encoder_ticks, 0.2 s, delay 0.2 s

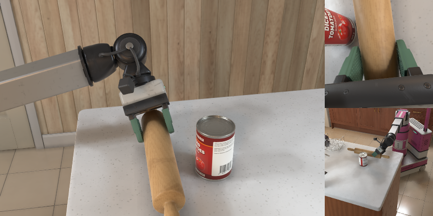R joints -51 101 231 251 -40 -91 -82, 675 730 59, 59 -30 -75, -68 -68 -26, 55. Camera 1099 225 510, -54 67 -51, 79 61 -3
1464,3193,231,251,1588,1018,1112,55

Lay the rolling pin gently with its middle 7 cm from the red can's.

1463,3190,234,254,1575,1022,1114,45
